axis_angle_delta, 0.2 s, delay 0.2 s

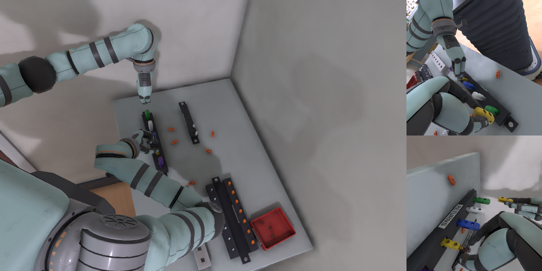R 415 -97 67, 41 -58 -71, 82 58 0, 9, tips 13 24 104, 13 55 106, 5 37 62. L 531 5 118, 20 14 -97, 79 57 24, 4, tips 13 -27 105, 13 -51 106, 6 -37 53. Base. Camera 40 -359 865, 51 15 -85, 41 -91 9

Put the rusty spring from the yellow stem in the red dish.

right position: 0.0 0.0 -0.1; gripper: 0.0; thumb: 0.0 0.6 0.0; index: 0.0 -0.7 -0.1; middle: 0.0 0.0 -0.1
left position: 0.0 0.0 0.0; gripper: 0.0; thumb: 0.0 -0.8 -0.2; index: 0.1 0.8 -0.2; middle: 0.0 0.0 0.0
base: 0.0 0.0 0.0
